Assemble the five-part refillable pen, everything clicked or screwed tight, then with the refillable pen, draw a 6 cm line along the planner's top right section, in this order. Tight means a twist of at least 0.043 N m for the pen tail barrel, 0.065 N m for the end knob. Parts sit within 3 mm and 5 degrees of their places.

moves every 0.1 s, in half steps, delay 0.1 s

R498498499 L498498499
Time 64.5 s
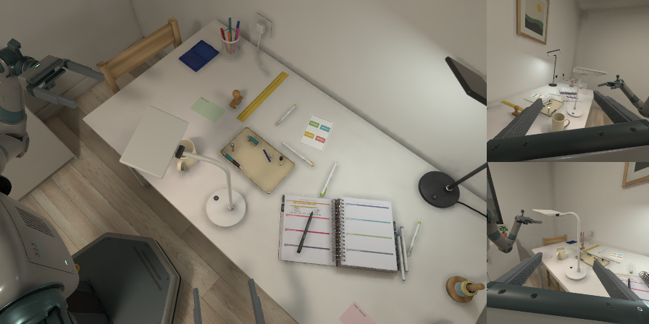C564 R491719271480513597597518517128e444760174 L391696401594507466470472409128e293763394

R498494499 L498494499
R498484499e500486500 L498484499e500486500
R498470499e500470500 L498470499e501472498
R498454499e500454500 L499454497e501456498
R499442497e503446499 L499442497e501444504
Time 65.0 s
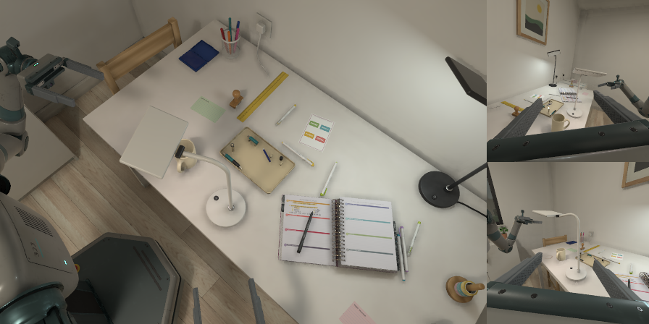C564 R491717271480513597597518517128e444758173 L391694401594507466470471409128e293761395

R499434497e507442498 L498436499e499440508
R498434499e507442498 L498436499e499440508
R498440499e504446499 L498440499e499444504
R498446499e500448500 L498444499e500446500
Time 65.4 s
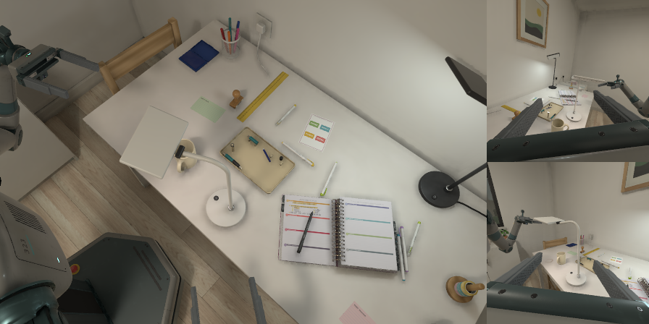C564 R491706271480513597597518517128e445748173 L391684401594507467470472409128e293751396

R498448499e499448502 L496446499e501448498
R498446499e500448500 L496446499e501448498
R498446499e500448500 L499448497e501450498
R498446499e500448500 L499448497e501450498
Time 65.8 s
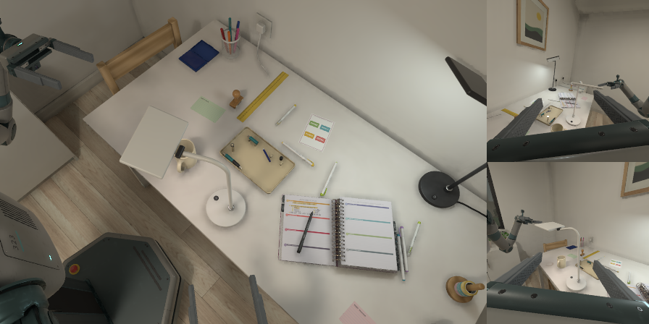C564 R491697271480513597597518518128e445739173 L391674401594507467470472409128e293742396

R498446499e500448500 L499446497e500448500
R498446499e500448500 L498446499e500448500
R499454497e496452501 L498452499e502452494
R499466497e492460504 L498466499e502464488
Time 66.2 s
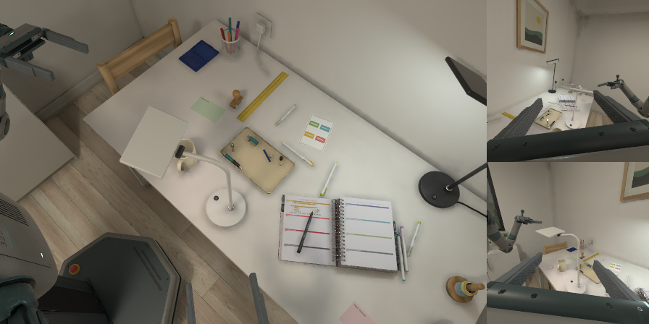C564 R491688271480513597597518517128e445730173 L391665401594507467470471409128e293733396

hold
R496492499
hold
R498496499
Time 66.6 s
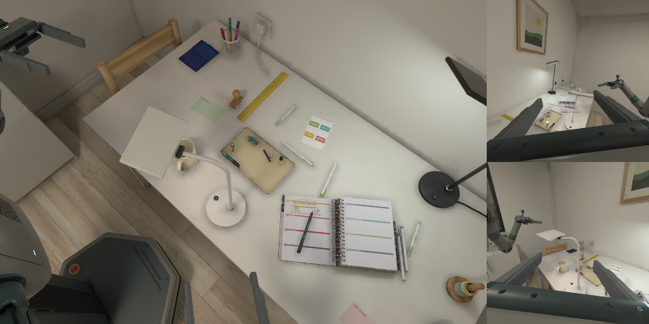C564 R491684271480513597597518518128e444725174 L391661401594507466470471409128e293728394

hold
hold
B501499501
B505495505
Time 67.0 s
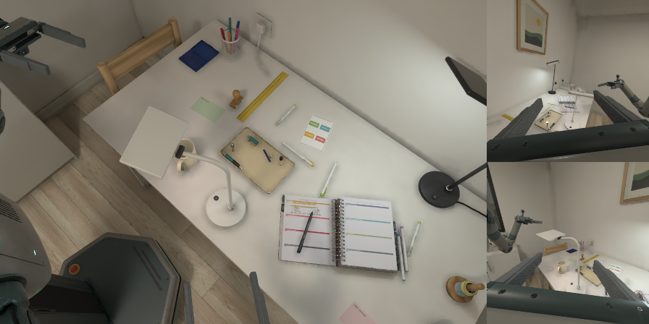C564 R491684271480513597597518518128e444725174 L391661401594507466470471409128e293728394

B514488514
L503498499 B524479523
B534471532
B541464539
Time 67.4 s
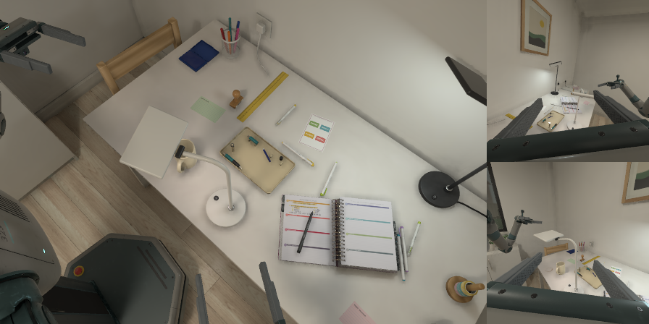C564 R499683277476513596596518522128e454725176 L393661403595507471474472408128e296728392

B547460545
B550457548
B552456549
B551457548
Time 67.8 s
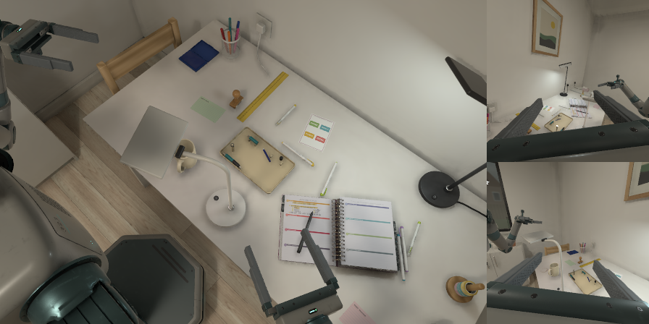C564 R524684295463513592592518534128e490725189 L403661406598507483486472405128e306728383

B548460546
B543463542
B536469535
B528476527
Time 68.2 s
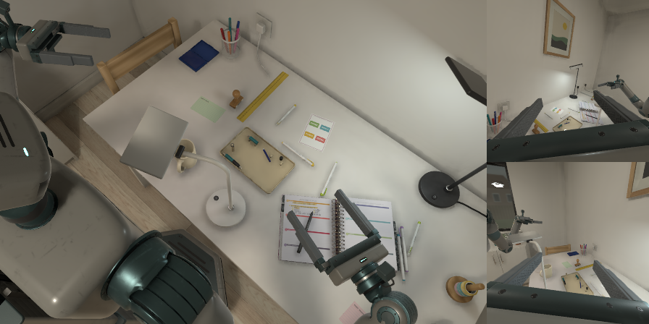C564 R546684316452513587587518546128e526725207 L412661410600507496498471404128e319728375

B518484518
B508492509
hold
hold
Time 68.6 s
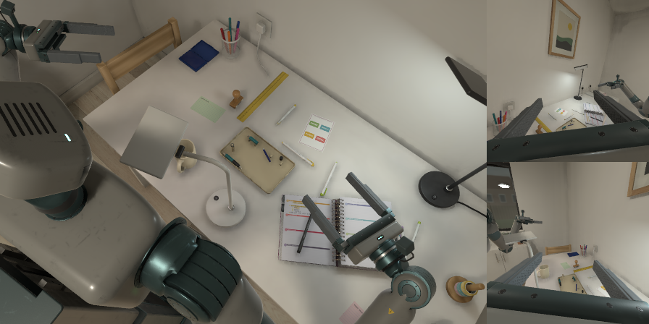C564 R553684324448513584585518549128e541725216 L414661412600507500503471404128e324728372

hold
hold
hold
hold
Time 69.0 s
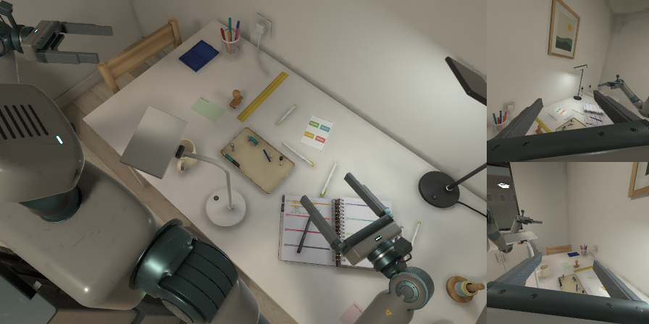C564 R552684323448513584585518549128e541725216 L413661412600507500502471404128e324728372

hold
hold
hold
hold
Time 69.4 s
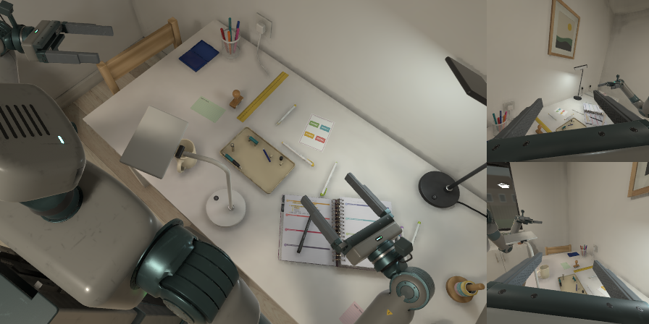C564 R552684323448513585585518549128e541725216 L413661412600507500502472404128e324728373

R489514511499496494460 L523516503492502507460
R476532527497492488460 L548536507485502513460
R461554546495488483460 L578558510480504520460
R450570560492488481460 L597574512477504520460
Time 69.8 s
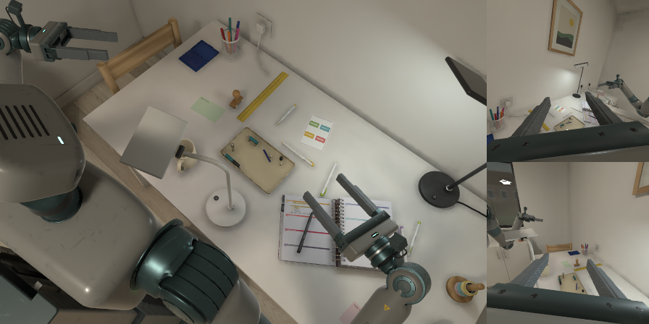C564 R550687326447516583584515551088e541725217 L418665413599512499503467406085e324727374

R444580568489490481460 L610582512478506518460
R438584573486490479481 L612588509479506517478
R434588575484492478500 L613588508480508515500e559512541
R431590578483492476500 L613590505480508515500e570518540
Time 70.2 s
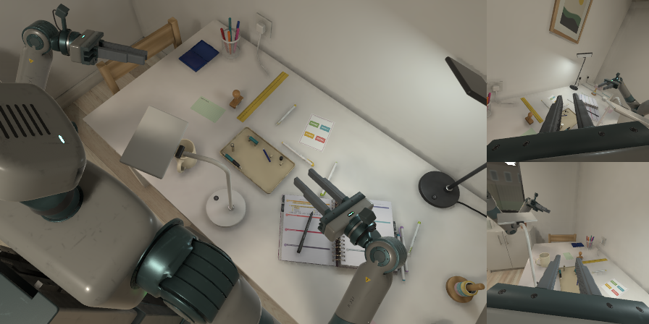C564 R540701338443527578582509557038e543727222 L437679415597522493503455411026e327725380

R430592580481494475500 L614588503480510515500e579520539
R428594579479492476500 L611588501480510515500e581518536
R427594580477494474500 L608586498480512515500e587520532
R427594580475494473500e516522599 L603584495480512515500e590520528
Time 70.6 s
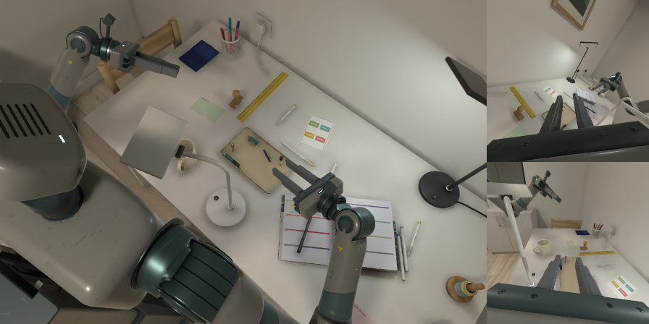C564 R528717352445544571580505560038e547729231 L457694416594529483502445417026e340729387

R427594580475494470500e508528616 L600582492482514514500
R427596580472494471500e501528628 L599578491482514514500
R427598580469494468500e493528639 L594576490482516514500
R428598579467494467500e482524649 L591572488480518515500
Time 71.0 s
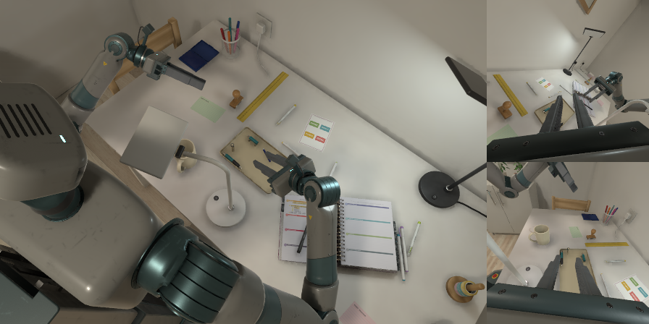C564 R515734366451563560578501563038e548733249 L474709415590533472500435424026e355732391

R428598576466492466500e475520656 L582570486480518515500
R432600571462492465500e465514658 L576566484480520515500
R437602565460492464500e461508657 L566558483482520514500
R446598556460494464500e459498646 L557546486482522514500
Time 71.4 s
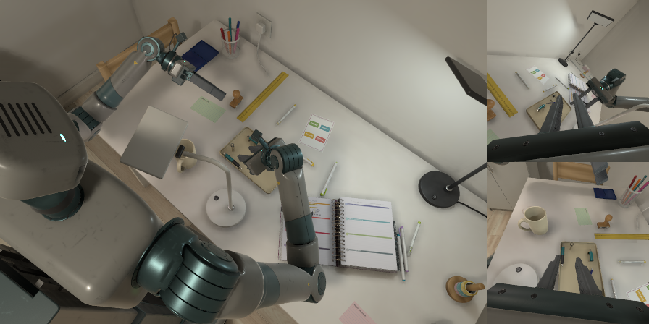C564 R503752380463582543575499567038e544737274 L489721413583536457497426432026e370733395

R462582539466494468500e478486615 L538530487486518512500
R478560521473496476500e499476583 L522514492490514510500
R492534507484498485500e510478546 L508506493495508506500
hold
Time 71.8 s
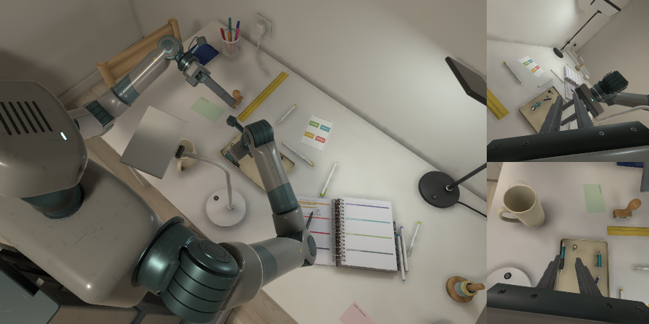C564 R497766387477594524572500569038e540736295 L495726412575537445495420440026e381730399

hold
hold
hold
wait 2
R500498497
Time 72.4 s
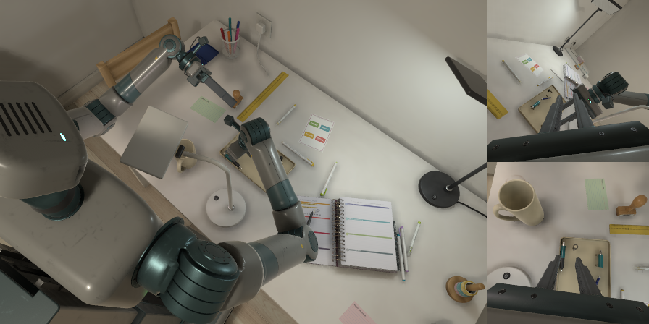C564 R497767386479595522572500569038e541734298 L495727412574537444495420440026e382730399

R498498496 L500496497
hold
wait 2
R485510493500496500462
R473524489500494500500
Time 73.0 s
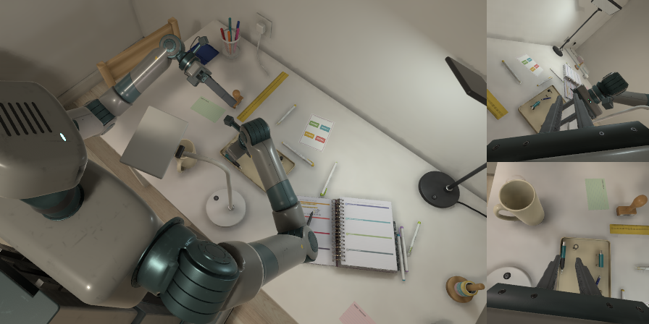C564 R497767386479595522572500569038e540734298 L495726412574537444495420440026e382730399

R467538487500492500500
R473540489500492500500
R484534495
R492526497
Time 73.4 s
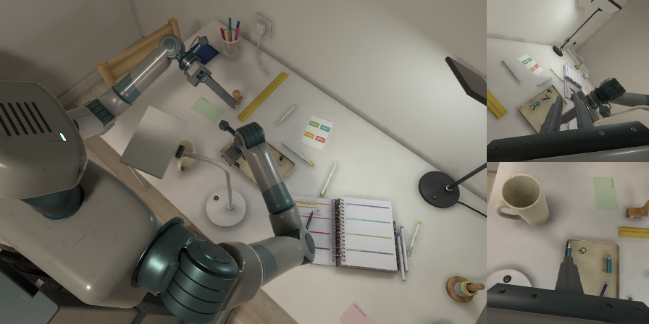C564 R492772385478595521569500572000e538736296 L495726412574537444495420440026e382730399

hold
hold
hold
R505500497
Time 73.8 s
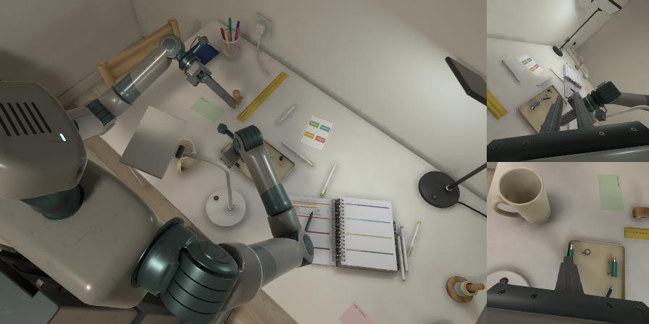C564 R491776384478595521568500573000e538737295 L495726412574537444495420440026e383730399

R512500497
R521500496
R529500495
R535500494
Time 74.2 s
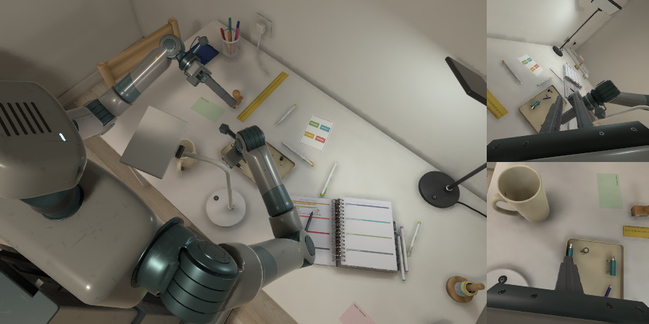C564 R493775384477595521568500573000e539736295 L495726412574537444495420440026e383730399

R538502494
R537502496
R532502495
R527502495
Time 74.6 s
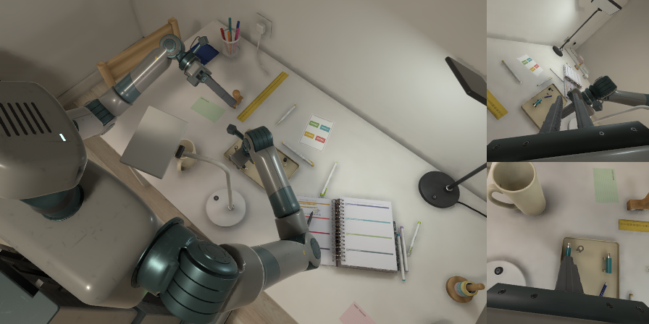C564 R499775384477595521568500573000e542735293 L495726412574537444495420440026e383730399

R521500496
hold
R505498497
R500494497
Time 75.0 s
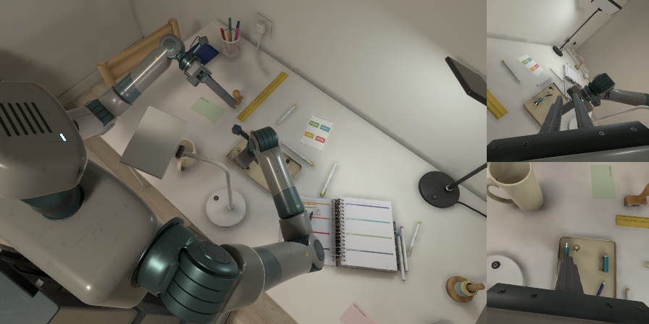C564 R503775384477595521568500573000e544734292 L496726412574537444495420440026e383730399

R498490499500500500538
R486488505e489504514
R473488512
R464490517
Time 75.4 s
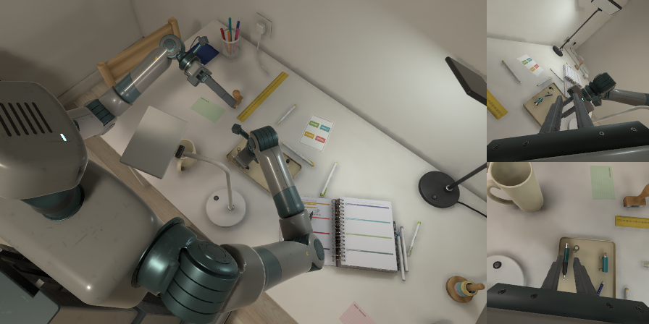C564 R502774384477595521569500573038e544734292 L496726412574537444495420440026e383730399

R466492517
R477496510
hold
R497498500
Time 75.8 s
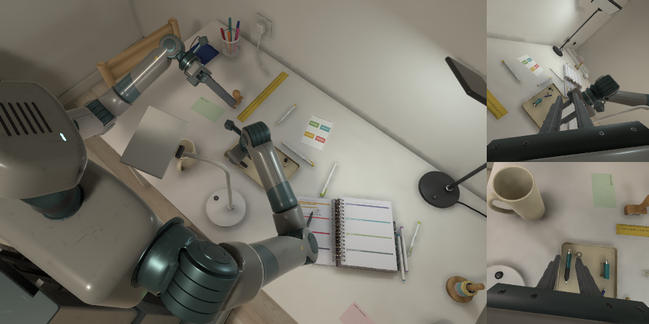C564 R496773387478595521568500573038e541735296 L495726412574537444495420440026e383730399

hold
hold
R512502494500498500483
R525508491500496500500
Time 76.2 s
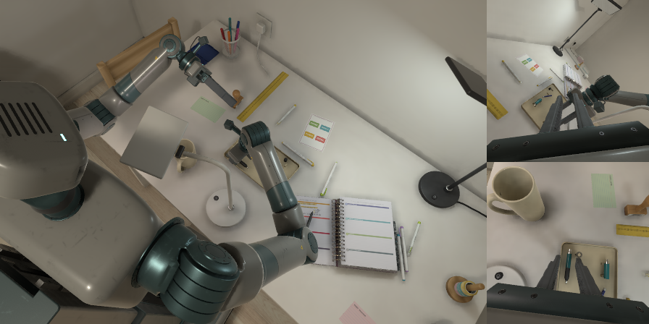C564 R496773387477595521568500573038e540735297 L496726412574537444495420440026e383730399

R525514491
R515518494
R502520497
R500518497
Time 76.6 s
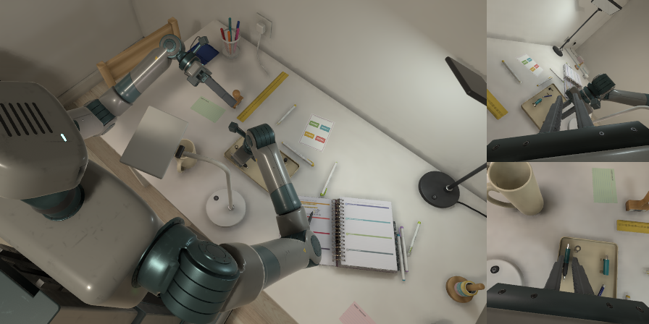C564 R500776386477595521567500574021e542734295 L496726412574537444495420440026e382730399

R498512499
hold
hold
hold
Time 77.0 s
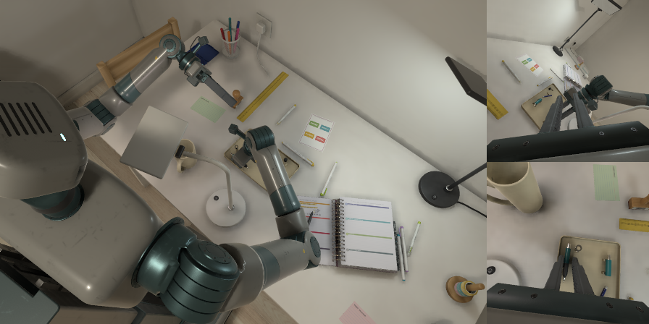C564 R500778386477595521567500574021e542735294 L495726412574537444495420440026e382730399

R500498497500498500479
hold
R501498498
hold
R502496497
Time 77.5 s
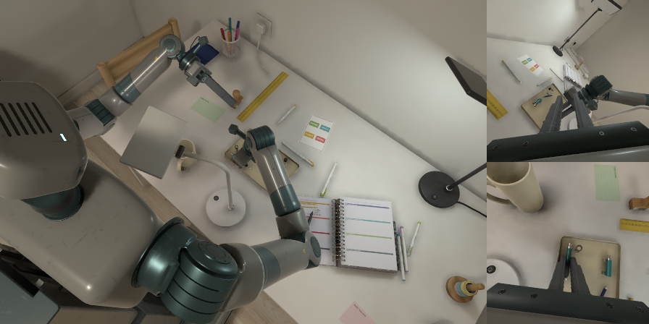C564 R500778386477595520567500575012e542734294 L495726412574537444495420440026e383730399

R507494495
R515494487
R526496480
R530498475
